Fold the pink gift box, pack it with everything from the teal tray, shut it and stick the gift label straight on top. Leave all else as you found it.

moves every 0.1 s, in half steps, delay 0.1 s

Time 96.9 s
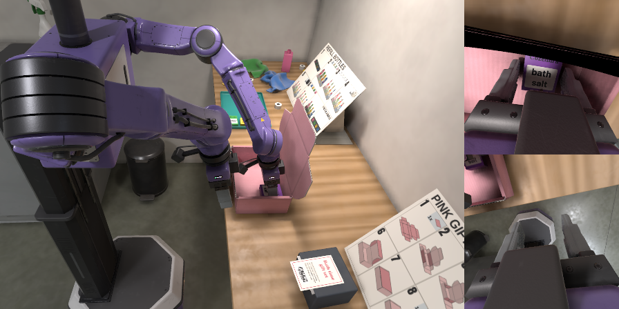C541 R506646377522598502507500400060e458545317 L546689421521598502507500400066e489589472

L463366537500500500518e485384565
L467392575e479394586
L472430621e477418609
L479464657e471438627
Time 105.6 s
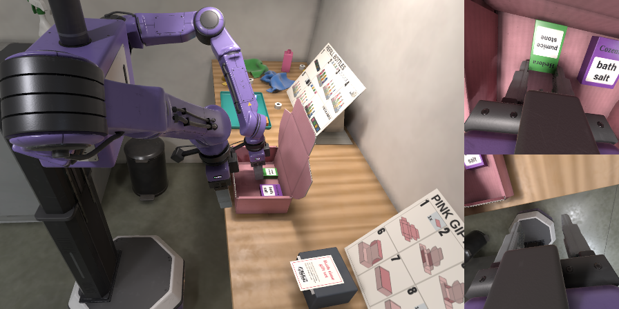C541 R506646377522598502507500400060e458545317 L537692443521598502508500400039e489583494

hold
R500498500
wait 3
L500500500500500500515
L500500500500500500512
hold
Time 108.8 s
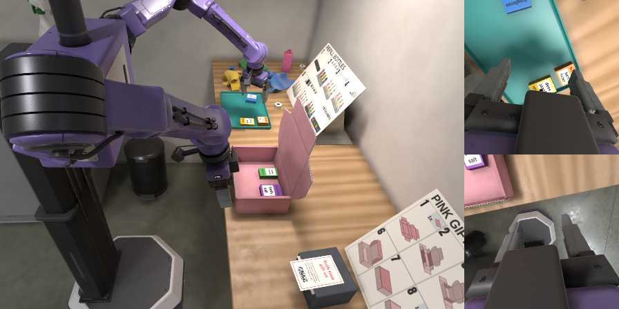C541 R506646377522598502507500400060e458545317 L536671542510598517586501449094e460572539

L500544623502436499500
L501562594503460500500
L501556557
L501538528
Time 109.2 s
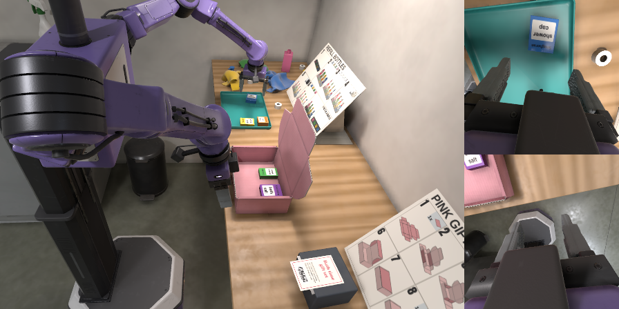C541 R506646377522598502507500400060e458545317 L536677560503598520598501480094e463579539

hold
hold
hold
hold
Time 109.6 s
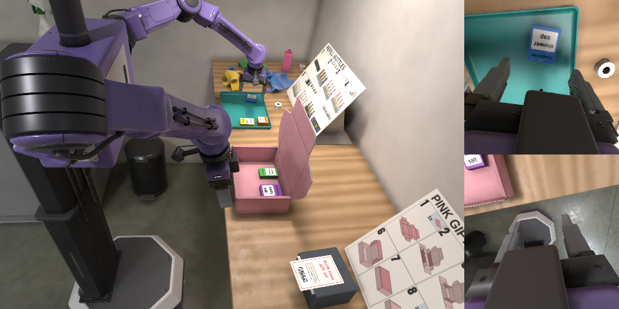C541 R506646377522598502507500400060e458545317 L536681562503598520598501481094e465582538

hold
hold
L502500499
L502500499
hold
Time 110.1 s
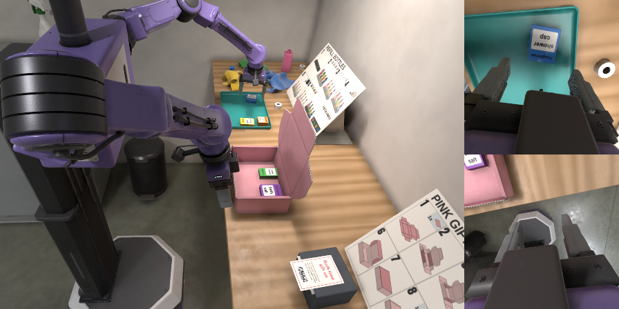C541 R506646377522598502507500400060e458545317 L536681562503598521598501481094e465582538

hold
L501502504500500500478
L503508521500496500500
L505518540
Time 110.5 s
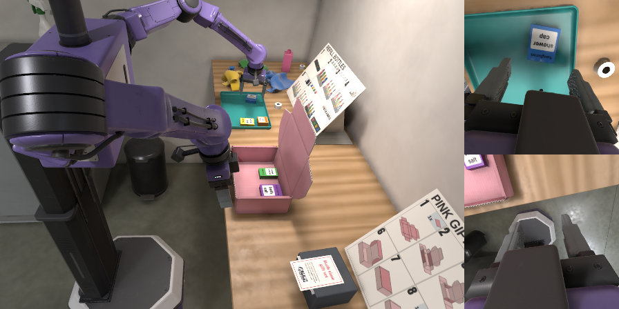C541 R506646377522598502507500400060e458545317 L536681562503598521598501481076e465582538

L505532543500494500500
L504546536
L504554523
L503554516
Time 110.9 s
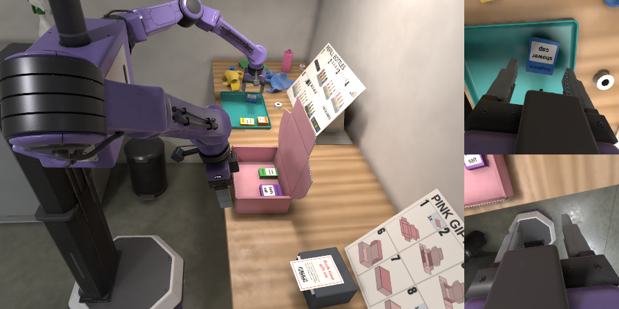C541 R506646377522598502507500400060e458545317 L537685568502598520599501484072e467587537

L501544510
L501532507500500497460
L501520504500500497460
L500510503500502500460
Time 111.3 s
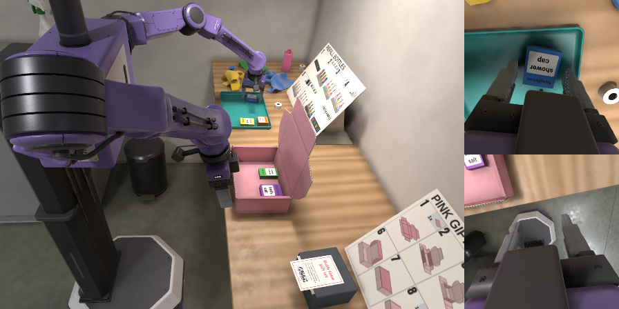C541 R506646377522598502507500400060e458545317 L537692570502598520599501484064e469593535

L498506501500502500490
L498502501500500500490
L500480500500500500490
L500454497497502500500e479466518
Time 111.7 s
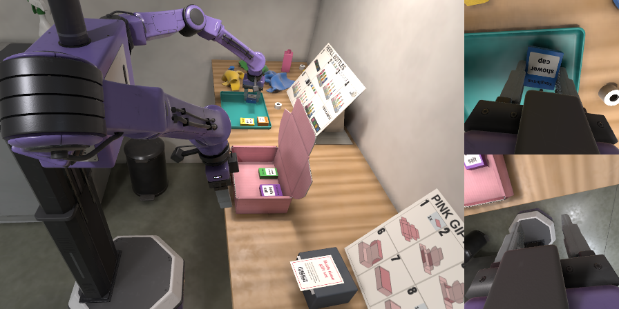C541 R506646376522598502507501400060e458545317 L538692570503598521599500484048e469594535

L501428486492514494500
L498414470484528487500
L497410453476542478500
L497412444471550475500
